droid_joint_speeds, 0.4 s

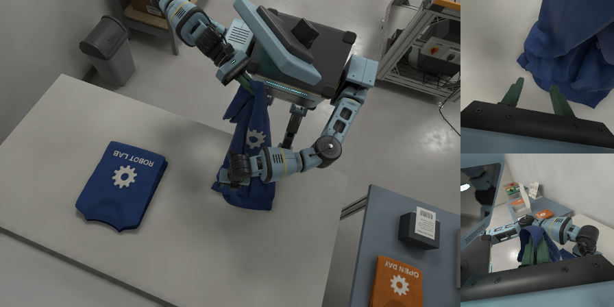R joints 21 122 48 129 -14 25 -30, 372 -92 461, 32 89 -32, 94 -34 0, 3. L joints 119 -3 -86 58 -91 85 -101, 583 -80 102, 4 -14 -99, -31 94 -14, 53. Torso joints 365. Base. Camera 923 11 1159, -41 -12 -91, -36 93 4

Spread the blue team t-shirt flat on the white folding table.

[0.00, 0.00, 0.00, 0.00, 0.00, 0.00, 0.00, 1.00, -0.09, -0.50, -0.16, -0.80, -0.04, 0.11, -0.57, 0.48, 0.000, 0.000, 0.000, 0.000]
